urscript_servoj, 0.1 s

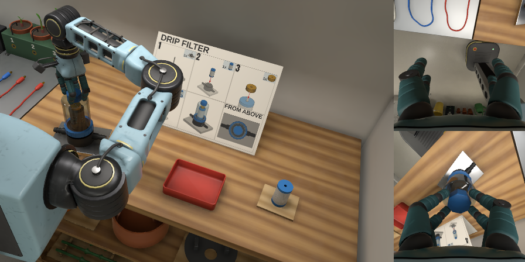R joints 98 12 -85 86 98 -97 27, 446 19 197, -1 0 -100, 67 74 -1, 33, tips 19 -24 130, 19 25 131, -19 24 131, -19 -25 131. L joints 39 114 -17 138 -60 91 -53, 287 330 234, 0 0 -100, 0 -100 0, 112, tips 19 66 131, 19 -66 131, -19 -66 131, -19 66 131. Torso joints 626. Base. Camera -304 -441 896, 71 9 -69, 23 -97 11
servoj([1.7142, 0.2107, -1.4816, 1.5081, 1.7083, -1.6989, 0.4744]) # right
rq_move(180) # right
set_thumb([0.019, -0.024, 0.130]) # right
set_index([0.019, 0.025, 0.131]) # right
set_middle([-0.019, 0.024, 0.131]) # right
set_ring([-0.019, -0.025, 0.131]) # right
servoj([0.6747, 1.9909, -0.2961, 2.4032, -1.0440, 1.5961, -0.9325]) # left
rq_move(0) # left
set_thumb([0.019, 0.066, 0.131]) # left
set_index([0.019, -0.066, 0.131]) # left
set_middle([-0.019, -0.066, 0.131]) # left
set_ring([-0.019, 0.066, 0.131]) # left
set_torso([0.626])
set_base([0.000, 0.000, 0.0000])

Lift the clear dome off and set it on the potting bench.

servoj([1.7392, 0.2147, -1.5078, 1.5088, 1.7351, -1.6776, 1.0894]) # right
rq_move(171) # right
set_thumb([0.018, -0.026, 0.131]) # right
set_index([0.019, 0.026, 0.131]) # right
set_middle([-0.019, 0.026, 0.131]) # right
set_ring([-0.019, -0.027, 0.131]) # right
servoj([0.6744, 1.9905, -0.2941, 2.4022, -1.0429, 1.5978, -0.9325]) # left
